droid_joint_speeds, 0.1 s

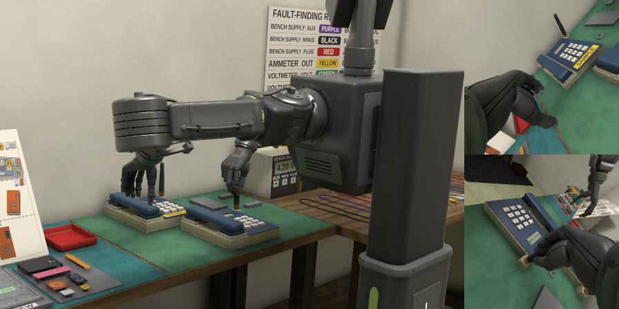R joints 94 35 -113 104 120 -42 -54, 428 -29 82, 0 1 -100, -24 97 1, 6, tips 12 31 104, 20 50 105, 5 49 105, -8 34 53, -17 33 48. L joints 107 86 -121 134 52 -53 52, 424 289 118, 0 0 -100, -99 17 0, 60, tips 12 -3 105, 17 -75 105, 4 -76 106, -11 -76 102, -22 -76 91. Torso joints 696. Base. Camera -717 1120 526, 70 -68 -21, -69 -72 5

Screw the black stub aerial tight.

[0.87, -0.33, -1.10, 0.48, -1.22, 1.19, 2.46, 1.00, 0.005, 0.014, -0.002, 0.000, 0.000, 0.000, 0.000, 0.000, 0.000, 0.000, -0.001, -0.009, 0.000, 0.000, 0.000, 0.00, -0.01, 0.00, -0.01, 0.00, 0.00, 0.00, 0.25, 0.000, 0.000, 0.000, 0.000, 0.000, 0.000, 0.000, 0.000, 0.000, 0.000, 0.000, 0.000, 0.000, 0.000, 0.000, 0.002, 0.000, 0.000, 0.00]
